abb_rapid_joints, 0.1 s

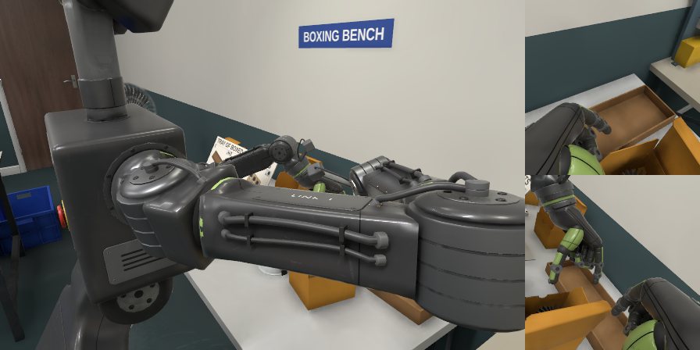R joints 105 65 -113 125 68 -34 43, 445 -153 232, 5 24 -97, 84 51 17, 39, tips 15 10 124, 15 84 126, 6 44 74, -10 41 66, -22 39 60. L joints 46 21 -46 99 52 -72 54, 500 -24 180, -24 -54 -81, -97 22 14, 58, tips 16 3 125, 15 -96 126, 7 -43 74, -10 -40 66, -22 -39 60. Torso joints 451. Base. Camera -61 -613 613, 48 80 -36, 85 -53 -3
T_ROB_R: MoveAbsJ [104.9,65.2,-113.0,125.1,67.8,-34.0,42.9], vmax, fine, tool0;
T_ROB_R: g_MoveTo 38.7;
T_ROB_R: Set_thumb [15.1,9.9,124.4];
T_ROB_R: Set_index [14.8,83.7,125.6];
T_ROB_R: Set_middle [6.1,43.5,74.1];
T_ROB_R: Set_ring [-10.0,40.7,65.9];
T_ROB_R: Set_little [-21.6,38.9,59.7];
T_ROB_L: MoveAbsJ [46.5,21.1,-45.5,99.2,52.0,-72.5,54.1], vmax, fine, tool0;
T_ROB_L: g_MoveTo 57.6;
T_ROB_L: Set_thumb [15.5,2.9,124.7];
T_ROB_L: Set_index [14.9,-95.8,125.6];
T_ROB_L: Set_middle [6.7,-43.5,73.9];
T_ROB_L: Set_ring [-9.9,-40.4,66.0];
T_ROB_L: Set_little [-21.5,-38.9,59.8];
Set_torso [450.5];
Set_base [0.0,0.0,0.0];

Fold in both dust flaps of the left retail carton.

T_ROB_R: g_MoveTo 38.6;
T_ROB_R: Set_thumb [15.0,10.1,124.4];
T_ROB_R: Set_index [14.8,83.5,125.6];
T_ROB_R: Set_middle [6.2,43.0,73.6];
T_ROB_R: Set_little [-21.4,38.8,59.7];
T_ROB_L: MoveAbsJ [46.3,21.0,-45.6,99.3,51.7,-72.4,54.4], vmax, fine, tool0;
T_ROB_L: g_MoveTo 57.5;
T_ROB_L: Set_thumb [15.4,2.9,124.8];
T_ROB_L: Set_middle [6.7,-43.5,74.0];
T_ROB_L: Set_ring [-9.9,-40.2,65.5];
T_ROB_L: Set_little [-20.9,-38.9,59.1];
Set_base [0.1,0.1,0.0];
